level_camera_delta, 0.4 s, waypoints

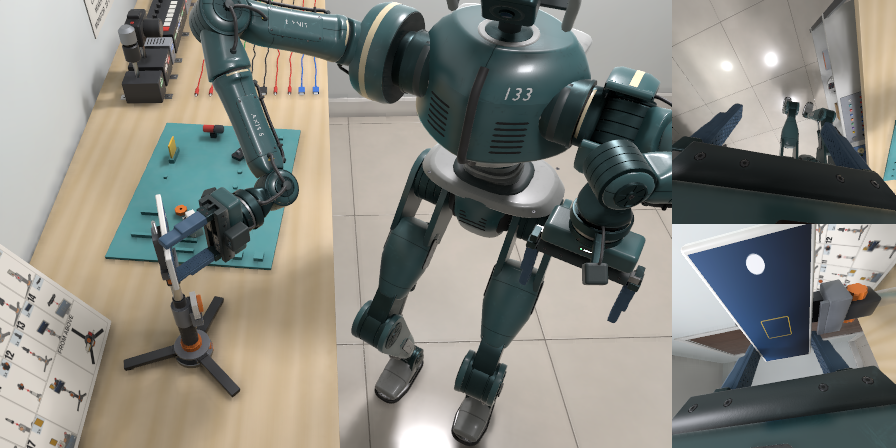R -246 719 636, -69 1 -72, -1 100 2, 70. L 311 672 531, 0 100 0, -85 0 53, 110. Base. Camera 1025, 0 71 70, 100 0 0

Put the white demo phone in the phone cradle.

R497507500501500500491 L500500500
